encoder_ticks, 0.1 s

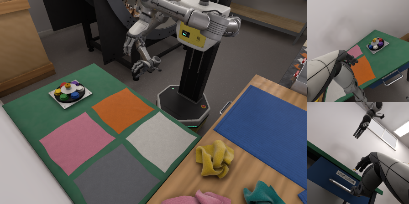R joints 11 46 -67 112 -80 -72 112, 513 -174 787, 91 -1 -42, 42 -1 91, 56, tips 13 16 134, 26 87 135, 7 88 135, -11 43 71. L joints 104 33 -69 85 -109 89 -106, 623 -72 1075, 0 0 -100, -100 0 0, 104, tips 9 10 133, 25 -112 135, 7 -113 135, -11 -113 131. Torso joints 627. Base. Camera 1260 582 1593, -55 -43 -71, -65 75 6
2178,2566,1291,3318,1132,1223,3319,56,13,16,134,26,87,135,7,88,135,-11,43,71,3233,2420,1261,3014,812,3056,839,104,9,10,133,25,-112,135,7,-113,135,-11,-113,131,627,0,0,2048

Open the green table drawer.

2205,2549,1304,3254,1143,1250,3355,51,13,18,134,26,84,135,7,85,135,-11,43,72,3233,2420,1261,3014,812,3056,839,104,9,10,133,25,-112,135,7,-113,135,-11,-113,131,627,0,0,2048
